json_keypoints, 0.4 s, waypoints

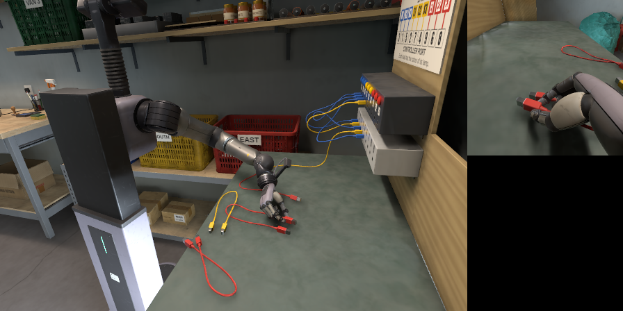R 66 -579 25, -16 -73 -67, -98 21 0, 1, tips 13 30 104, 13 50 104, 6 37 58, -8 34 52. Base. Camera -579 -794 521, 80 46 -39, 47 -88 -7
{"arm": {"points": [84.6, -491.9, 105.5, 76.3, -581.4, 25.4, 55.5, -576.9, 25.3], "thumb": [13.0, 29.7, 103.7], "index": [13.1, 50.2, 104.4], "middle": [5.6, 36.9, 57.9], "ring": [-8.2, 33.7, 51.8]}, "base": [0.0, 0.0, 0.000]}

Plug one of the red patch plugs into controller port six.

{"arm": {"points": [84.2, -491.9, 134.9, 75.2, -581.4, 54.8, 55.7, -577.2, 54.8], "thumb": [13.6, 40.5, 100.2], "index": [14.3, 39.7, 100.7], "middle": [5.7, 36.9, 54.9], "ring": [-8.2, 33.7, 48.6]}, "base": [0.1, 0.1, 0.000]}
